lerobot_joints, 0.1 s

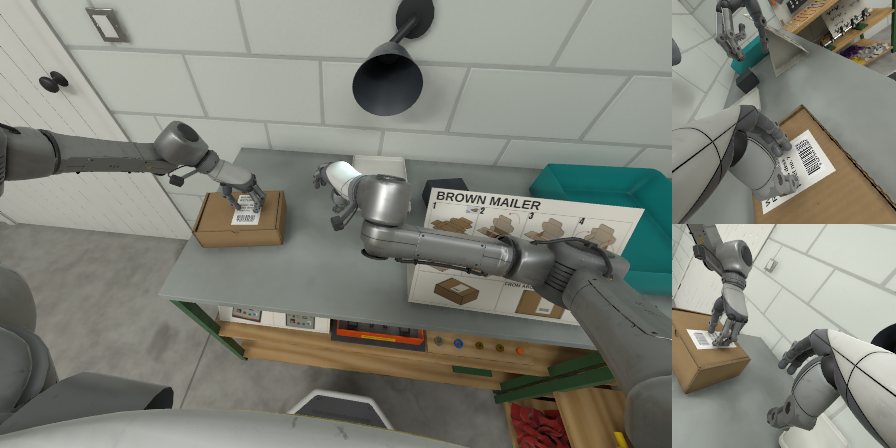R joints 52 30 -70 117 6 -62 64, 589 96 974, 32 25 -91, 71 57 41, 59, tips 12 13 134, 26 88 136, 7 89 135, -11 43 71. L joints 68 70 -102 75 -28 48 80, 611 340 875, 0 0 -100, -13 99 0, 35, tips 14 -25 134, 26 -77 136, 7 -76 135, -11 -44 71. Torso joints 750. Base. Head 8 51. Camera 129 11 1443, 62 9 -78, 14 -99 0
{"right_j1.pos": 51.8, "right_j2.pos": 29.8, "right_j3.pos": -70.1, "right_j4.pos": 117.0, "right_j5.pos": 6.4, "right_j6.pos": -61.5, "right_j7.pos": 63.5, "right_grip.pos": 57, "right_thumb_x.pos": 12.4, "right_thumb_y.pos": 13.1, "right_thumb_z.pos": 134.2, "right_index_x.pos": 26.0, "right_index_y.pos": 88.1, "right_index_z.pos": 135.6, "right_middle_x.pos": 7.0, "right_middle_y.pos": 88.6, "right_middle_z.pos": 135.2, "right_ring_x.pos": -10.7, "right_ring_y.pos": 43.3, "right_ring_z.pos": 71.2, "left_j1.pos": 68.2, "left_j2.pos": 69.7, "left_j3.pos": -102.0, "left_j4.pos": 75.3, "left_j5.pos": -28.5, "left_j6.pos": 47.6, "left_j7.pos": 80.0, "left_grip.pos": 34, "left_thumb_x.pos": 14.3, "left_thumb_y.pos": -24.5, "left_thumb_z.pos": 134.1, "left_index_x.pos": 25.5, "left_index_y.pos": -76.5, "left_index_z.pos": 135.5, "left_middle_x.pos": 7.0, "left_middle_y.pos": -75.6, "left_middle_z.pos": 135.0, "left_ring_x.pos": -10.9, "left_ring_y.pos": -43.6, "left_ring_z.pos": 71.2, "t1.pos": 750.1, "forward.pos": 0.0, "left.pos": 0.0, "turn_left.pos": 0.0, "pan.pos": 8.0, "tilt.pos": 51.0}

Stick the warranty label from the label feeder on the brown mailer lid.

{"right_j1.pos": 51.9, "right_j2.pos": 29.7, "right_j3.pos": -70.0, "right_j4.pos": 116.8, "right_j5.pos": 6.5, "right_j6.pos": -61.4, "right_j7.pos": 63.5, "right_grip.pos": 57, "right_thumb_x.pos": 12.6, "right_thumb_y.pos": 13.2, "right_thumb_z.pos": 134.3, "right_index_x.pos": 26.0, "right_index_y.pos": 88.2, "right_index_z.pos": 135.6, "right_middle_x.pos": 7.0, "right_middle_y.pos": 88.8, "right_middle_z.pos": 135.2, "right_ring_x.pos": -10.8, "right_ring_y.pos": 44.0, "right_ring_z.pos": 70.8, "left_j1.pos": 68.2, "left_j2.pos": 69.9, "left_j3.pos": -102.0, "left_j4.pos": 75.5, "left_j5.pos": -28.5, "left_j6.pos": 47.8, "left_j7.pos": 80.0, "left_grip.pos": 34, "left_thumb_x.pos": 14.2, "left_thumb_y.pos": -25.2, "left_thumb_z.pos": 134.2, "left_index_x.pos": 25.5, "left_index_y.pos": -76.4, "left_index_z.pos": 135.6, "left_middle_x.pos": 6.3, "left_middle_y.pos": -76.2, "left_middle_z.pos": 135.2, "left_ring_x.pos": -10.9, "left_ring_y.pos": -43.6, "left_ring_z.pos": 71.3, "t1.pos": 749.3, "forward.pos": -0.1, "left.pos": 0.0, "turn_left.pos": 0.0, "pan.pos": 8.0, "tilt.pos": 51.0}
